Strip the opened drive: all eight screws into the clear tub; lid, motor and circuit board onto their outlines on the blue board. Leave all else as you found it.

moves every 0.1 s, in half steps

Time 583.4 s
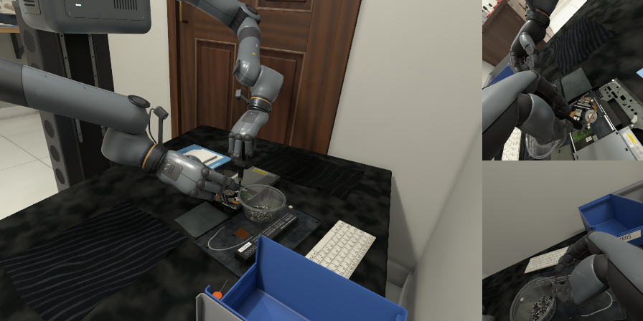C526 R500581386572550548556500417008t516529623i525564625m506544575r487540567e384511354 L510586425505600496552501585008t516466623i524443624m506441624r486457556e508501526

L499502499497422500500e457540553
L503500500497422500500
L506502500499416499500
L503502500500406497500
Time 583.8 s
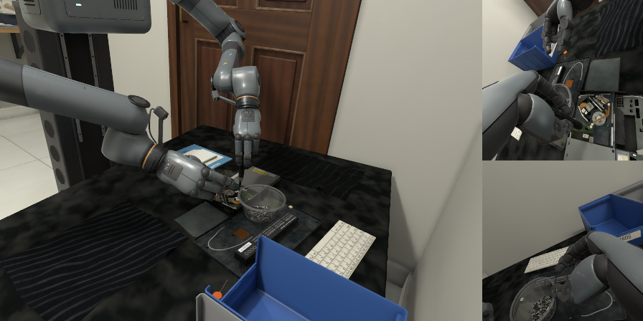C526 R500581386572550548556500417008t516529623i525564625m506544575r487540567e384511354 L510586424505600498495502600008t516466623i524443624m506441624r486457556e496514535

L500502500499394496500
L500502497500388494500
L500502494501384496500
L500502494500384497500
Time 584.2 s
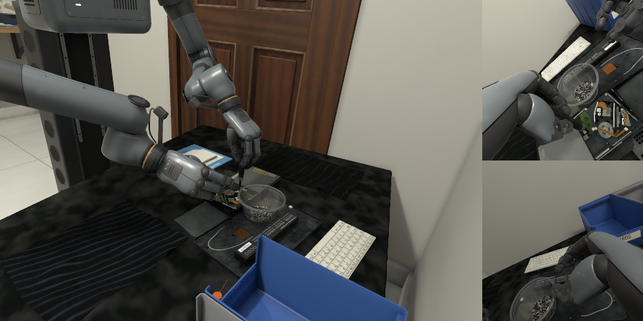C526 R500581386572550548556500417008t516529623i525564625m506544575r487540567e384511354 L510585424505600503417502556008t516466623i524443624m506441624r486457556e472536527

L500502497501382496500
L501504499503384497500e445530382
L501502499503388497500e479510387
L501496499503414497500
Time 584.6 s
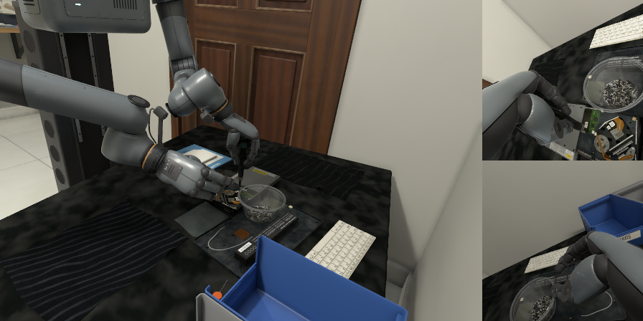C526 R500581386572550548556500417008t516529623i525564625m506544575r487540567e384511354 L511585423501600506403502477008t516466623i524443624m506441624r486457556e461543504

L503490500501450499500
L500490500500518500500e513498521
L496494501501582501500e523498587
R501498504 L497498506501612504500
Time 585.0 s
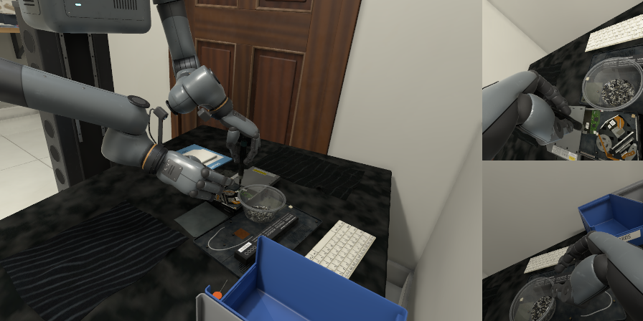C526 R500581386572550548556500417008t516529623i525564625m506544575r487540567e384511354 L511584423502600507400502502008t516466623i524443624m506441624r486457556e462543506

L499498504499618504500
L499498501499620504500e566454613
R500500497 L497498500499618504500
L501496501496618504500e597416578
